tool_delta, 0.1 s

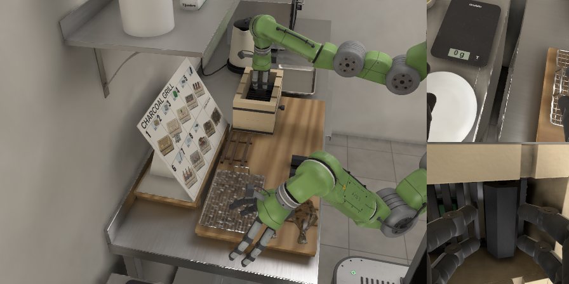R 169 813 1385, 5 98 20, 22 -21 95, 39, tips 18 -28 147, 18 27 147, -18 28 147, -18 -28 147. L 45 778 627, -64 77 2, 3 0 100, 126, tips 18 74 147, 18 -74 147, -18 -74 147, -18 74 147. Base. Camera 1866, -1 62 78, 100 2 0

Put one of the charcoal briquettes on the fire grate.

R500502496488500502489t500506500i500495500m500494500r500505500 L500500500r500500500 B500500500
